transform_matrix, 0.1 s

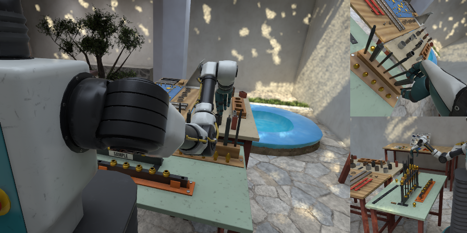R 634 -395 271, -1 -13 -99, 100 4 -1, 39, tips 15 20 124, 21 74 125, 4 74 125, -12 74 122, -27 77 109. Base. Camera -254 -275 585, 92 9 -38, 11 -99 4
matrix: -0.037 0.999 -0.005 0.634 0.991 0.036 -0.130 -0.395 -0.130 -0.010 -0.991 0.271; gripper: 0.039; thumb: 0.015 0.020 0.124; index: 0.021 0.074 0.125; middle: 0.004 0.074 0.125; ring: -0.012 0.074 0.122; little: -0.027 0.077 0.109
base: 0.000 0.000 0.000

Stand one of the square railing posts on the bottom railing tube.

matrix: 0.073 0.997 -0.017 0.669 0.985 -0.074 -0.158 -0.430 -0.159 -0.005 -0.987 0.265
